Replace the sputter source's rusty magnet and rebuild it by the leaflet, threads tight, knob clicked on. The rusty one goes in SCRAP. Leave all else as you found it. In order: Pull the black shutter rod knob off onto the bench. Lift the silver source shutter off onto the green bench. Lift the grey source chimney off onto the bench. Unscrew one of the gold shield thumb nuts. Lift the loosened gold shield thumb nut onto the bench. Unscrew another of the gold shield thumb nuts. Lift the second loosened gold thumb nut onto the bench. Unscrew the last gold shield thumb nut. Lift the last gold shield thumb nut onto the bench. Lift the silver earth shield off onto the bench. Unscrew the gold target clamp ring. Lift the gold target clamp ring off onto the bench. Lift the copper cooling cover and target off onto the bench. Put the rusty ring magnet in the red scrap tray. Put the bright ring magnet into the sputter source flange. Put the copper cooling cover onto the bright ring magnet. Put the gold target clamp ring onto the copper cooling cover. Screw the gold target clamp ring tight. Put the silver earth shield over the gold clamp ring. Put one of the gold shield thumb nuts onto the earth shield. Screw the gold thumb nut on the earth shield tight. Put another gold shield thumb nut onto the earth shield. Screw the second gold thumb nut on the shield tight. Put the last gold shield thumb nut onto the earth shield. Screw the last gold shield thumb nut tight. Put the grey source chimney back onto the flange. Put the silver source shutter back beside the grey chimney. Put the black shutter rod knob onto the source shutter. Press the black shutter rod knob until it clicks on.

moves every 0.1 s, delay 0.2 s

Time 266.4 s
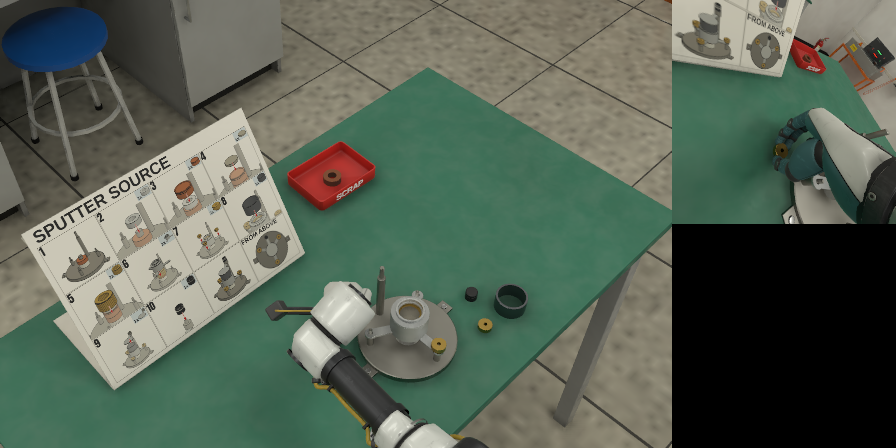C547 R501783456500600500503500600016t515531624i524562625m506563625r490540560l479540554e540732361

R504475489500492500500
R506480483500487500500r500501499l500501499
R508485480500484500500
R511488483500482500500
R513488488500482500500r500501499l500501499
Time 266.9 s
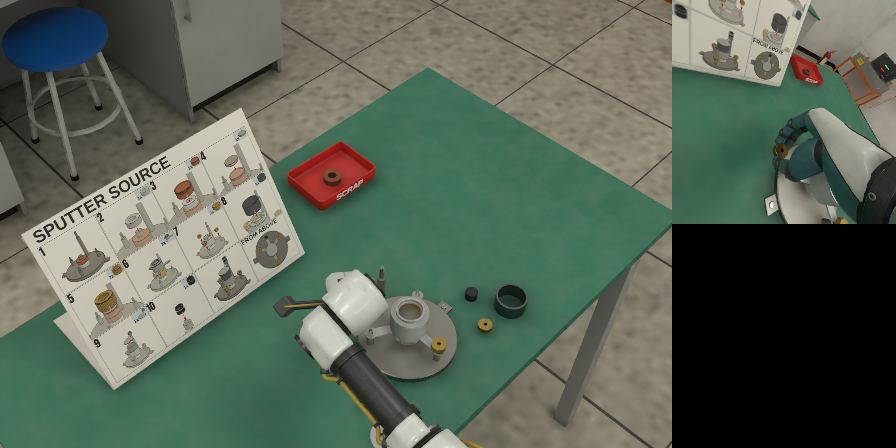C547 R503773451500600500489500599016t515531624i524562625m506563625r490541557l478541552e544736358

R516488495499482500500
R518489500499482500500
R519490503500483500500
R517493503500486500500
R511500502500491500500
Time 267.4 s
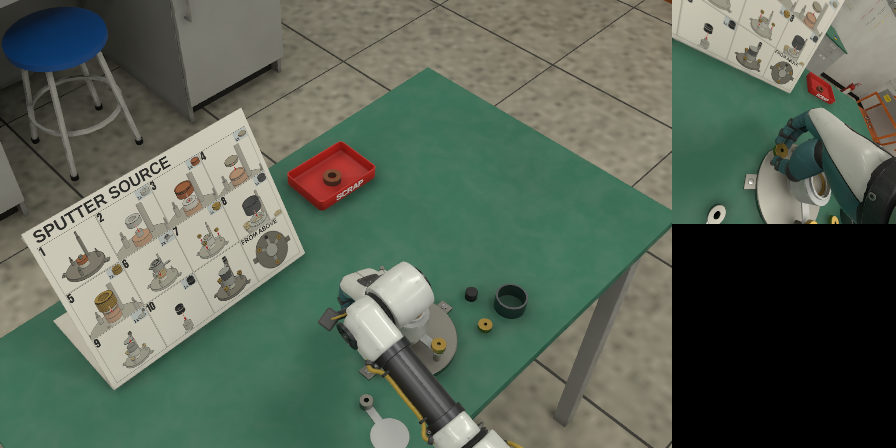C547 R511768448500600500458500591016t515531624i524562625m506563625r490542556l478542551e558740358

R505506501
R501507499500499500500
hold
hold
hold
